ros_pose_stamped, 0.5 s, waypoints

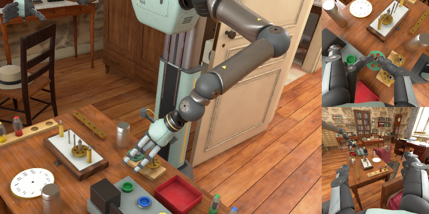R 535 -346 358, 41 91 -7, 91 -40 8, 126, tips 0 -75 145, 23 74 147, 0 74 147, -23 74 147. L 540 408 140, 39 -50 -77, -81 -59 -3, 7, tips 0 14 144, 23 -88 141, 0 -11 147, -23 -79 145. Base. Camera 1090 978 791, -64 -57 -52, -71 70 10
right_pose: {position: {x: 0.5353, y: -0.3456, z: 0.3581}, orientation: {x: -0.597, y: -0.423, z: -0.587, w: 0.346}}
right_gripper: {position: 0.1261}
right_thumb: {thumb_x: 0.0000, thumb_y: -0.0753, thumb_z: 0.1451}
right_index: {index_x: 0.0230, index_y: 0.0736, index_z: 0.1467}
right_middle: {middle_x: 0.0000, middle_y: 0.0736, middle_z: 0.1467}
right_ring: {ring_x: -0.0230, ring_y: 0.0736, ring_z: 0.1467}
left_pose: {position: {x: 0.5398, y: 0.4079, z: 0.1403}, orientation: {x: 0.838, y: -0.429, z: 0.306, w: 0.141}}
left_gripper: {position: 0.0074}
left_thumb: {thumb_x: 0.0000, thumb_y: 0.0143, thumb_z: 0.1444}
left_index: {index_x: 0.0230, index_y: -0.0878, index_z: 0.1408}
left_middle: {middle_x: 0.0000, middle_y: -0.0108, middle_z: 0.1465}
left_ring: {ring_x: -0.0230, ring_y: -0.0787, ring_z: 0.1448}
base: {forward: 0.0000, left: 0.0000, turn_left: 0.000}

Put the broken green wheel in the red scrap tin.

right_pose: {position: {x: 0.5355, y: -0.3453, z: 0.3581}, orientation: {x: -0.597, y: -0.423, z: -0.587, w: 0.346}}
left_pose: {position: {x: 0.4814, y: 0.5553, z: 0.1101}, orientation: {x: 0.881, y: -0.312, z: 0.342, w: 0.097}}
left_gripper: {position: 0.0000}
left_thumb: {thumb_x: 0.0000, thumb_y: 0.0065, thumb_z: 0.1416}
left_index: {index_x: 0.0230, index_y: -0.0894, index_z: 0.1401}
left_middle: {middle_x: 0.0000, middle_y: 0.0016, middle_z: 0.1404}
left_ring: {ring_x: -0.0230, ring_y: -0.0788, ring_z: 0.1448}
base: {forward: 0.0001, left: -0.0002, turn_left: 0.000}
